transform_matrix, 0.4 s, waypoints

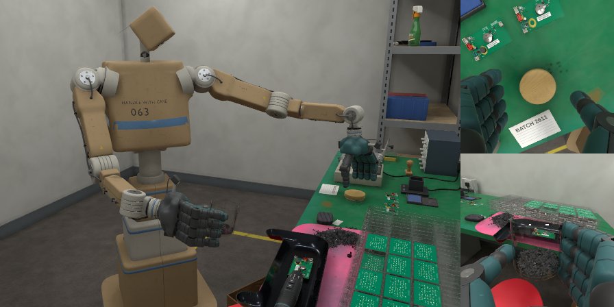R 684 62 117, 53 83 -16, 85 -52 9, 77, tips 0 -52 180, 43 50 184, 14 50 184, -14 50 184, -43 50 184. L 456 771 91, 12 4 -99, 33 -94 0, 113, tips 0 71 180, 43 -68 184, 14 -68 184, -14 -68 184, -43 -68 184. Camera 1689 -312 623, -89 37 -26, 39 92 0
right matrix: 0.005 0.850 0.527 0.684 0.187 -0.519 0.834 0.062 0.982 0.094 -0.161 0.117; gripper: 0.077; thumb: 0.000 -0.052 0.180; index: 0.043 0.050 0.184; middle: 0.014 0.050 0.184; ring: -0.014 0.050 0.184; little: -0.043 0.050 0.184
left matrix: 0.934 0.335 0.124 0.456 0.332 -0.942 0.040 0.771 0.130 0.004 -0.992 0.091; gripper: 0.113; thumb: 0.000 0.071 0.180; index: 0.043 -0.068 0.184; middle: 0.014 -0.068 0.184; ring: -0.014 -0.068 0.184; little: -0.043 -0.068 0.184

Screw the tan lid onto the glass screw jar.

right matrix: -0.003 0.851 0.526 0.685 0.186 -0.516 0.836 0.062 0.983 0.100 -0.156 0.118; gripper: 0.062; thumb: 0.000 -0.021 0.173; index: 0.043 0.034 0.182; middle: 0.014 0.034 0.182; ring: -0.014 0.034 0.182; little: -0.043 0.034 0.182
left matrix: 0.935 0.331 0.127 0.457 0.328 -0.944 0.043 0.770 0.134 0.002 -0.991 0.079; gripper: 0.103; thumb: 0.000 0.065 0.180; index: 0.043 -0.063 0.184; middle: 0.014 -0.063 0.184; ring: -0.014 -0.063 0.184; little: -0.043 -0.063 0.184
